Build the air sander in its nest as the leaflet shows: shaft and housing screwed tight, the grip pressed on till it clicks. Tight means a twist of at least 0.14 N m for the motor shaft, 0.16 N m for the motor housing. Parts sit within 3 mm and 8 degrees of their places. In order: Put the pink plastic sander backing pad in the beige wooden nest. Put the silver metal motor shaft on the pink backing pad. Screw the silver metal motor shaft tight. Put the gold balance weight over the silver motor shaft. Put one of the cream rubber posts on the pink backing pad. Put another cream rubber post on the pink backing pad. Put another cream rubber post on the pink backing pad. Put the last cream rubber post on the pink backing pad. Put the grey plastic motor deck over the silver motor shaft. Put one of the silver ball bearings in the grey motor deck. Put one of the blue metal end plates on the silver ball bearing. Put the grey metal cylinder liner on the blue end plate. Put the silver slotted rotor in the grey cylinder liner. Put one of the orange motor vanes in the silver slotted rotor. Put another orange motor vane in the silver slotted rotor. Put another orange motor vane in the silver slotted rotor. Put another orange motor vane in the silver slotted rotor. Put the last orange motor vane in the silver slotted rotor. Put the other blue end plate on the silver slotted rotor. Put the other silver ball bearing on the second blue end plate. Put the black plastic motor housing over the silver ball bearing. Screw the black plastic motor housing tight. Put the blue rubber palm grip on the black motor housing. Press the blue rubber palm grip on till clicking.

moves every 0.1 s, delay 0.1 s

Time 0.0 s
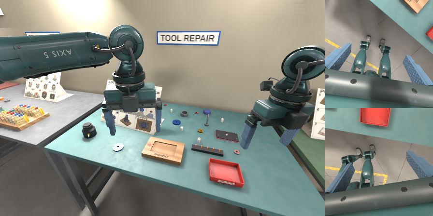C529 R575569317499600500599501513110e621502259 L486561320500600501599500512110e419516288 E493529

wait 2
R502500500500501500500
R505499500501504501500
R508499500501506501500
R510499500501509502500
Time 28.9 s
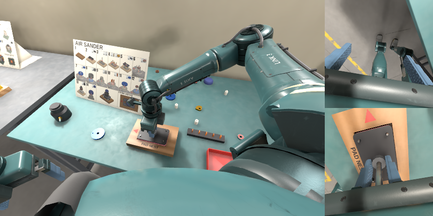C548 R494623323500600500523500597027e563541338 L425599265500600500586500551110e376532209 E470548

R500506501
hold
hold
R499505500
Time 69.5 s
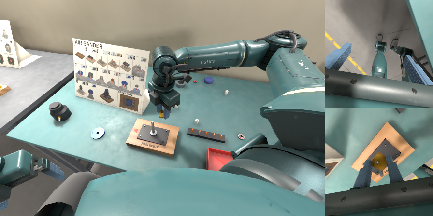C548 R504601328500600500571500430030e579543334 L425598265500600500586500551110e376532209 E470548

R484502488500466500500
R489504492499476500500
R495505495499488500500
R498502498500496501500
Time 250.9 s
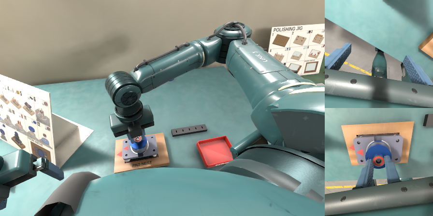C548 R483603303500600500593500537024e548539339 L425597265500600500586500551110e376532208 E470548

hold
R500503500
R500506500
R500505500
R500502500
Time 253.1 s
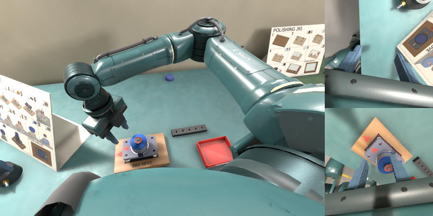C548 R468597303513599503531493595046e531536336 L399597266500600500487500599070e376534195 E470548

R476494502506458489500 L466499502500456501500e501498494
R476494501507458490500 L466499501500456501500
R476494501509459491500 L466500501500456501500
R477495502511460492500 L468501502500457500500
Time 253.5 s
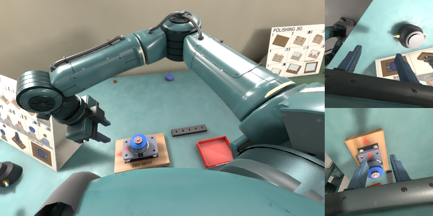C548 R458594304520595522470484594046e514532329 L385597266500600500431500572070e377534192 E470548

R477495502513461493500 L469500502500460501500
R478496501514461495500 L474500502500466501500
R478495501515462497500 L480502501500474501500
R478496501515462499500e492484490 L488502501500484501500
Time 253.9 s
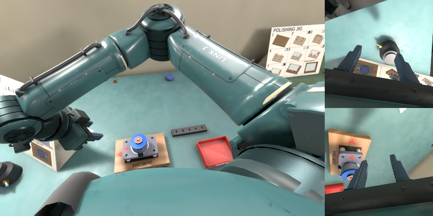C548 R449593304508587549424474559046e504528322 L374597267500600500404500526070e377535192 E470548

R478496501516463501500e496482492 L495501500500493501500
R479496501516464504500 L499500500
R479496501515464506500
R480496501515465508500
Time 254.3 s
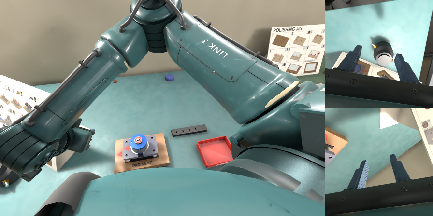C548 R440591305475573564407463505046e502521318 L371598267500600500401500516070e377535192 E470548

R480497501514465510500
R479497500513465512500
R479496501512466514500
R481497501510467515500
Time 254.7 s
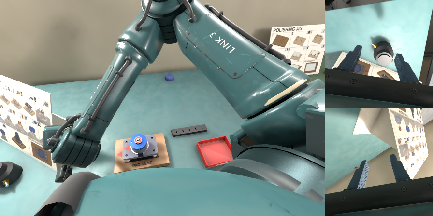C548 R431590305435554554424455453046e507518321 L371597267500600500401500517070e377535192 E470548

R482498500508469515500
R485499500506473514500
R489500500503479511500
R493500501501487507500
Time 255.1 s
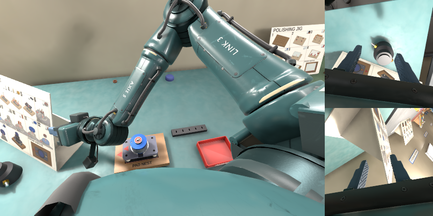C548 R425589305409534526460450423046e517523329 L371597267500600500401500517070e377535192 E470548

R497500501501495504500
Re499500500
R499500500500500500500
R499499501
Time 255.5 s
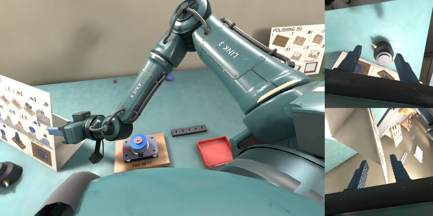C548 R423590305406529519468450420046e521527331 L371598267500600500401500517070e377536192 E470548

hold
hold
R491504505500501500482
R482508510
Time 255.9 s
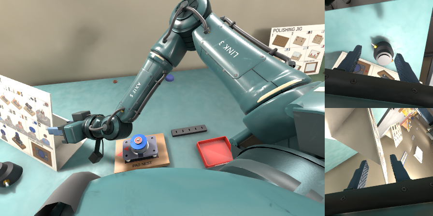C548 R423590306406530519468450420046e521526331 L371598267500600500401500517070e377535192 E470548

R476511511
R475510508
R478508506
R483505504
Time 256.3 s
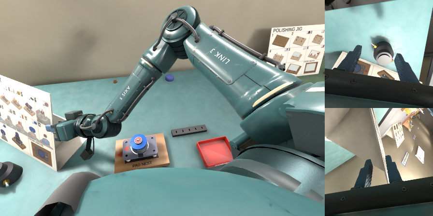C548 R413594309406529519468449420028e516531330 L371598267499600500401500517070e377535192 E470548

R490503502
hold
hold
R501500500500500500472
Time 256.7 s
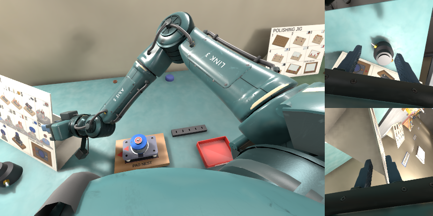C548 R410595310406529519468449420028e513533328 L371598267500600500401500517070e377535192 E470548

hold
hold
hold
hold
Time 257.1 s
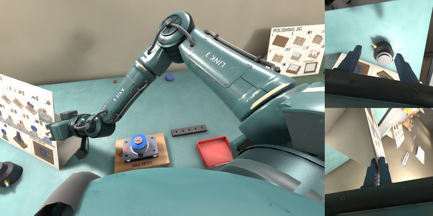C548 R410594310406529519468449420003e513533329 L371598267500600500401500517070e376535192 E470548

hold
hold
hold
R505496506498500499500
R510491512498498500500
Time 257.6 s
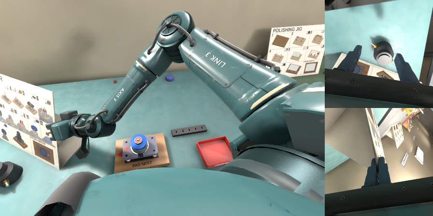C548 R410594310406529519468451419003e513533329 L371598267500600500401500517070e377535192 E470548

R518491520498495500500
R525494526499492500500
R528497530500491501500
R528499530501490501500
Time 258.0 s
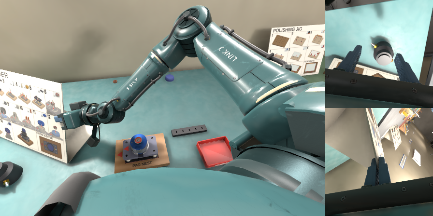C548 R416592317405531510475449418003e526531334 L371598267500600500401500517070e377535192 E470548

R526499528501490501500
R524498526501490501500
R522499524501492501500
R520501523501494501500
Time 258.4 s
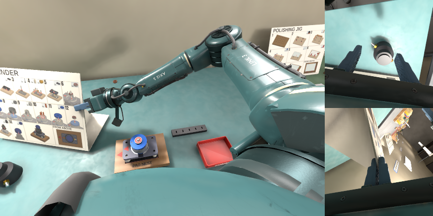C548 R427591329405531494489449415003e548544339 L371598267500600500401500517070e377535192 E470548

R519501522501495501500
R520500524500494500500
R524500529500492500500
R527501530500492500500
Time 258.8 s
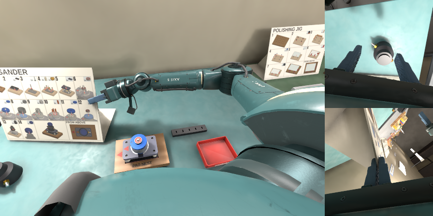C548 R436592338406531483499450414003e561566334 L371598267500600500401500517070e377535192 E470548

R525502527500493500500
R517504519500496500500
R508508510
R502509503
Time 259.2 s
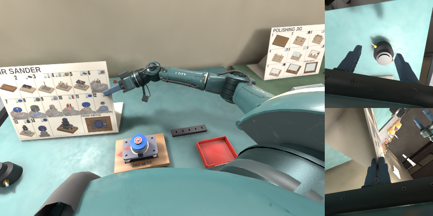C548 R445592349408529472510450414003e564572331 L371598267500600500401500517070e377535192 E470548

hold
hold
hold
R500503500499500498525
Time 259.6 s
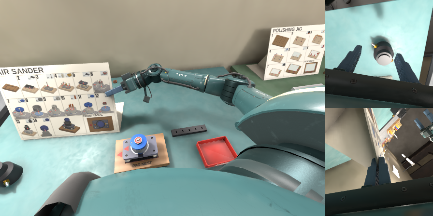C548 R446594349408528473510450414003e564573331 L371598267500600500401500517070e376535192 E470548

hold
hold
hold
hold
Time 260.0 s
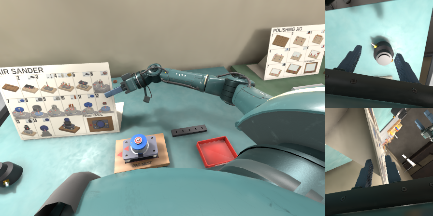C548 R446594349409529472510449414028e564573331 L371598267500600500401500517070e377535192 E470548

hold
R501500501
R509497503
R518494505
R527492508
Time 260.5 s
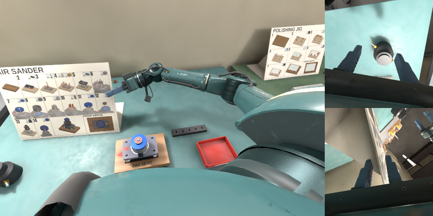C548 R448594350409530472509449414028e565572331 L371598267500600500401500517070e377535192 E470548

R531491509
R528492508
R520493505500500500500
R511497503
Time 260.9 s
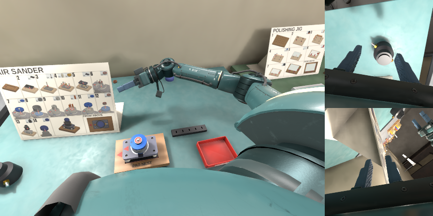C548 R460590353409530473509449414028e574570329 L371598267500600500401500517070e376535192 E470548

hold
R500500500
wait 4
R499499500
hold
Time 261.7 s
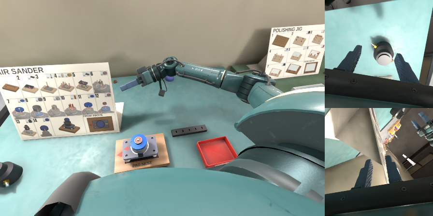C548 R462590354408530473509449414028e576569329 L371598267500600500401500517070e377535192 E470548

hold
hold
R504501501501499495500 L497506508500497500500
R508502501503497490500 L493513516500493500500
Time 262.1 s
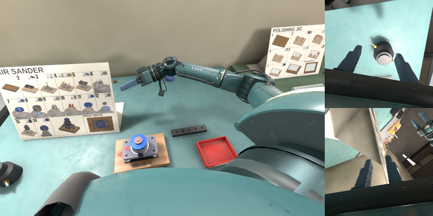C548 R461590354409530473509449414028e576569329 L371598267500600500401500516070e377535192 E470548

R512502503505494485500 L489520524500489500500
R515503504506492481500 L488524527500487500500e499503532
R519503505508491479500 L490523523500489500500e500503529
R520504505509491478500 L493517516501493501500
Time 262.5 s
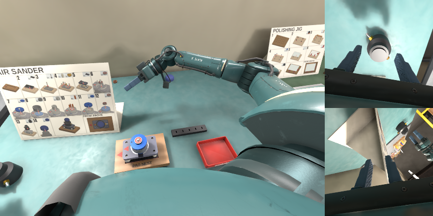C548 R467591355421552468506455411028e575562332 L367607277500600499400500501070e376537202 E470548

R521504505510491478500 L496510508501496501500
R522503505511490478500
R523504505512490478500
R524504505512489479500
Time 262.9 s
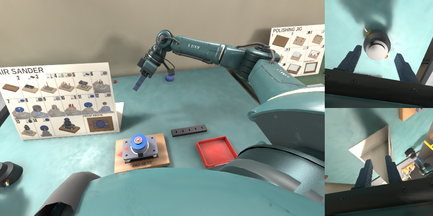C548 R476592357446578469506467406028e571553335 L366610280500600500400500496070e376538208 E470548

R525505505513489480500
R527505506513488481500
R529505507514486481500
R531505507515485482500
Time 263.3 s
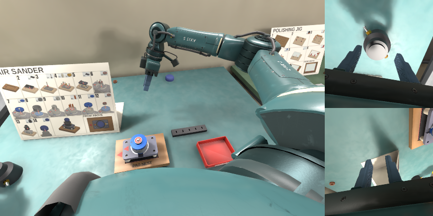C548 R487594360474594479515483403028e568546337 L366610280500600500400500496070e376538207 E470548

R534506508515484484500
R536506508514484487500e514490497
R532506507510486492500
R524505505505489496500
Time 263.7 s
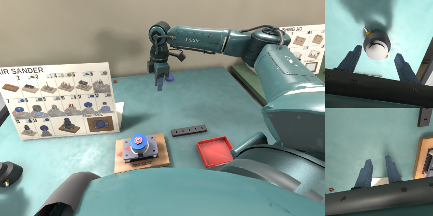C548 R501596363497600497534498406028e571542337 L365610280500600500400500496070e376537207 E470548

R513504503502494498500
hold
hold
hold
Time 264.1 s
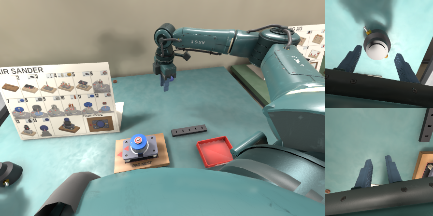C548 R505598365500600500541500409028e575541335 L366610280500600500400500496070e376537207 E470548

L500500500500510500500
L500500501500520499500
L500500501500531499500
L501500501500540500500
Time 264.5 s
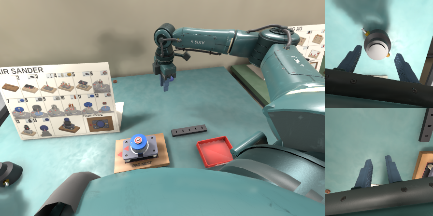C548 R505598365500600500541500409028e575541335 L365610280500600500401500514070e376538207 E470548

L501500501500545500500
Re501500500 L500500501500546500500e500498502
L500500501500546500500
L500500501500547500500
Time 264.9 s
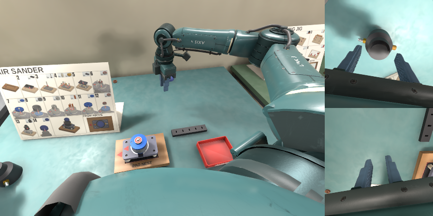C548 R505598364500600500541500409028e575541335 L366610280500600500429500571070e376538208 E470548

L501500501500547499500
L500500501500547499500
L500500501500547499500
Re501500500 L500500501500547500500e500498502
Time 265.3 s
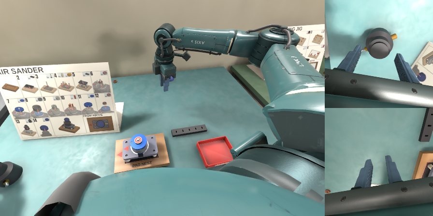C548 R505598365500600500541500409028e575541335 L366610281500600500489500599070e376538208 E470548

L500500501500547500500
L501500501500547500500
L501500501500545500500
L501500501500541500500
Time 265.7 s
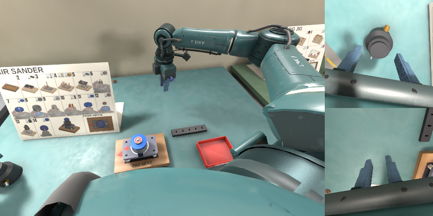C548 R505598364500600500541500409028e575541335 L366610281500600500553500585070e376538209 E470548

L500500501500533500500
L500501501500524499500
L500500500500513499500
L500500500
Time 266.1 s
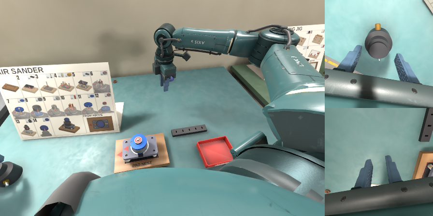C548 R505598365500600500541500409028e575541335 L366610282500600500584500554070e376539209 E470548

hold
hold
L500511499
L500521498
L500524498e500504504
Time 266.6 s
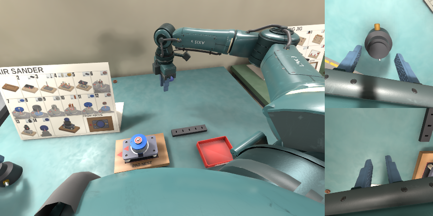C548 R505598365500600500541500409028e575541335 L366611282500600500584500554070e376539209 E470548

L501518500
L501509500
L500504500
hold
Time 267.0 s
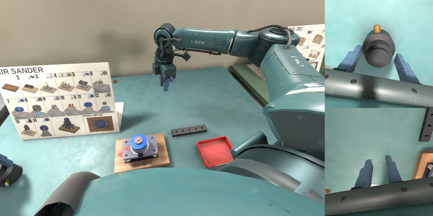C548 R505598364500600500541500409028e575541335 L366619281500600500584500554070e376541210 E470548

L500500500500500501460
L500499500500500501460
L500499500500500500460
L500500500500500499460
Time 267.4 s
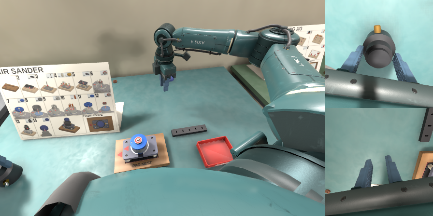C548 R505598364500600500541500409028e575541335 L366619281499600500584500554058e376541210 E470548

L500500500500500500490
L500500500500500500490
L500500500500500500490
hold
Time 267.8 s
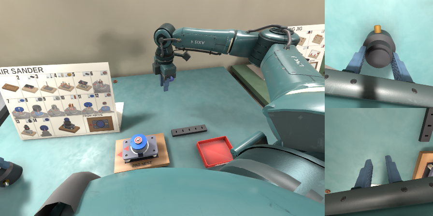C548 R505598364500600500541500409028e575541335 L366619281500600500584500554052e376541210 E470548

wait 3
L500493500
L502485500500498500500
L510480502500490500500
L521480504500480500500
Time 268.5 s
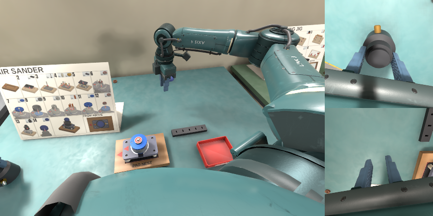C548 R505598364500600500541500409028e575541335 L367615281500600500583500556052e376540210 E470548

L533481507500468500500
L542481508500459500500
L547482509500454500500
L547484508500452500500e502490512
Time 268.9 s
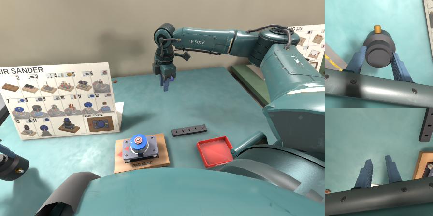C548 R505598364500600500541500409028e575541335 L381607284500600500547500588052e376537210 E470548

L547485509500452500500
L548485509499452500500
L548486509500452500500
L547487508500452500500
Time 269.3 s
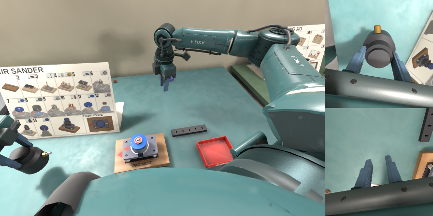C548 R505598364500600500541500409028e575541335 L401601288500600500481500598052e377534217 E470548

L547487508500451500500e508489525
L547487509500451500500
L548488509500452500500
L548488509500452500500
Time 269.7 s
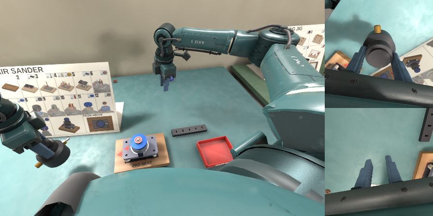C548 R505597364500600500541500409028e575541335 L421596292500600500423500564052e380530227 E470548

L547488508500452500500
L547488508500452501500e520487533
L547489508500452501500e523485533
L548490509500451500500e527484533
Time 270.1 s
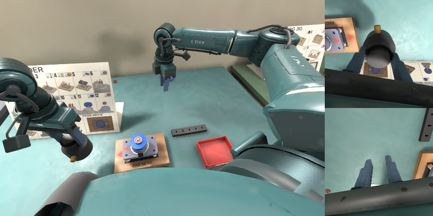C548 R505597365500600500541500409028e575541335 L440591295499600500400499501052e387526241 E470548

L548491509500451500500e528487531
L547491509500452500500e530489530
L547492509501452500500e533488529
L547493509501452500500e536486527
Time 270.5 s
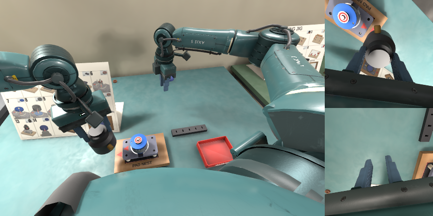C548 R505597364500600500541500409028e575541335 L460587299500600499422500437052e399520254 E470548

L546495508500453501500
L542498508500457500500
L532502506500467500500
L522505504501477500500
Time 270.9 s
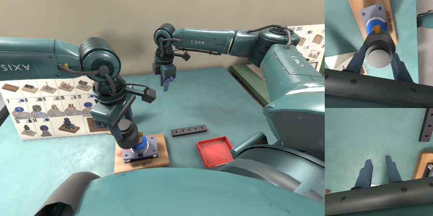C548 R505598364500600500541500409028e575541335 L478586302500600500474500403052e414515265 E470548

L511505502501488500500
hold
hold
hold
